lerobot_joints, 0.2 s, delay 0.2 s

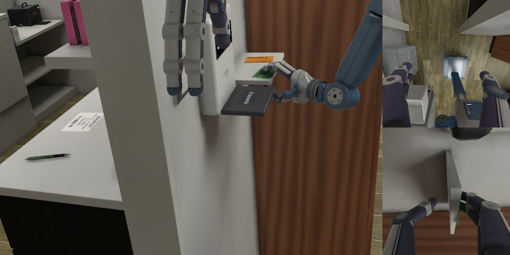R joints 123 52 104 -20 75 -20, 630 -546 -19, 89 -45 0, -1 -1 100, 36, tips 0 -26 146, 12 27 147, -12 27 147. L joints 160 0 60 0 -99 90, 548 225 318, 0 0 -100, 0 -100 0, 126, tips 0 75 145, 12 -74 147, -12 -74 147. Torso joints 838. Camera 381 713 488, 33 -83 -45, -94 -32 -11
{"right_j1.pos": 123.0, "right_j2.pos": 52.0, "right_j3.pos": 104.0, "right_j4.pos": -19.6, "right_j5.pos": 75.0, "right_j6.pos": -20.5, "right_grip.pos": 29, "right_thumb_x.pos": 0.0, "right_thumb_y.pos": -26.4, "right_thumb_z.pos": 145.5, "right_index_x.pos": 11.5, "right_index_y.pos": 26.7, "right_index_z.pos": 146.8, "right_middle_x.pos": -11.5, "right_middle_y.pos": 27.0, "right_middle_z.pos": 146.8, "left_j1.pos": 159.8, "left_j2.pos": 0.0, "left_j3.pos": 59.8, "left_j4.pos": 0.0, "left_j5.pos": -99.1, "left_j6.pos": 90.0, "left_grip.pos": 100, "left_thumb_x.pos": 0.0, "left_thumb_y.pos": 75.1, "left_thumb_z.pos": 145.4, "left_index_x.pos": 11.5, "left_index_y.pos": -74.1, "left_index_z.pos": 146.5, "left_middle_x.pos": -11.5, "left_middle_y.pos": -74.1, "left_middle_z.pos": 146.5, "t1.pos": 837.6}

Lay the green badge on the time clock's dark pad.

{"right_j1.pos": 122.6, "right_j2.pos": 47.9, "right_j3.pos": 107.2, "right_j4.pos": -9.0, "right_j5.pos": 81.4, "right_j6.pos": -21.4, "right_grip.pos": 26, "right_thumb_x.pos": 0.0, "right_thumb_y.pos": -26.6, "right_thumb_z.pos": 145.3, "right_index_x.pos": 11.5, "right_index_y.pos": 24.1, "right_index_z.pos": 146.0, "right_middle_x.pos": -11.5, "right_middle_y.pos": 22.6, "right_middle_z.pos": 146.5, "left_j1.pos": 159.8, "left_j2.pos": -0.1, "left_j3.pos": 59.7, "left_j4.pos": 0.0, "left_j5.pos": -99.1, "left_j6.pos": 90.0, "left_grip.pos": 100, "left_thumb_x.pos": 0.0, "left_thumb_y.pos": 75.1, "left_thumb_z.pos": 145.4, "left_index_x.pos": 11.5, "left_index_y.pos": -74.1, "left_index_z.pos": 146.5, "left_middle_x.pos": -11.5, "left_middle_y.pos": -74.1, "left_middle_z.pos": 146.5, "t1.pos": 837.5}
